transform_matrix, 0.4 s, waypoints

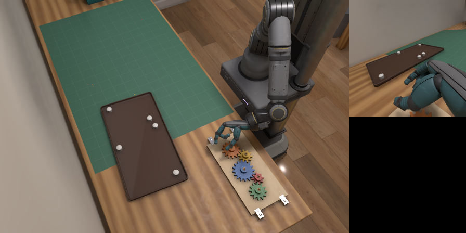R 418 289 80, 71 39 -59, 48 -88 0, 19, tips 13 17 105, 13 61 106, 5 37 62. Base. Camera 784 670 1010, -24 -50 -83, -89 45 -1
matrix: 0.514 0.481 0.710 0.418 0.282 -0.877 0.390 0.289 0.810 -0.001 -0.586 0.080; gripper: 0.019; thumb: 0.013 0.017 0.105; index: 0.013 0.061 0.106; middle: 0.005 0.037 0.062
base: 0.000 0.000 0.000

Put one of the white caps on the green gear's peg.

matrix: 0.532 0.408 0.742 0.572 0.234 -0.913 0.334 0.274 0.814 -0.004 -0.581 0.038; thumb: 0.012 0.017 0.105; middle: 0.005 0.037 0.061
